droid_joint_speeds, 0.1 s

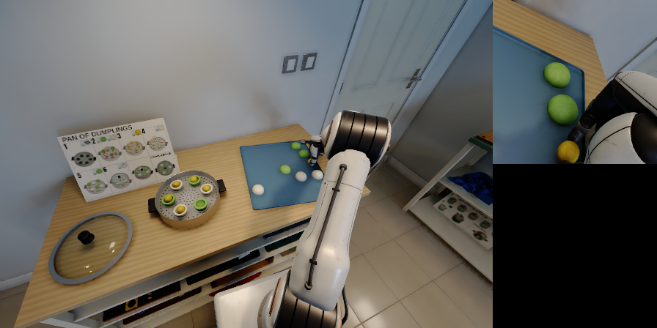R joints 40 40 89 25 21 -46, 656 -422 31, 0 0 -100, 91 -42 0, 13, tips 21 41 177, 21 90 178, 9 62 105, -14 57 94, -30 55 85. Torso joints 528. Base. Camera 20 131 749, 69 -20 -70, -29 -96 0

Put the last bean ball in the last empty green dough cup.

[0.00, 0.00, 0.00, 0.00, 0.00, 0.00, 1.00, 0.010, 0.036, -0.009, 0.010, -0.042, -0.007, 0.002, -0.004, -0.026, 0.001, -0.004, -0.017, -0.004, 0.001, -0.021, 0.000, 0.000, 0.000, 0.00]
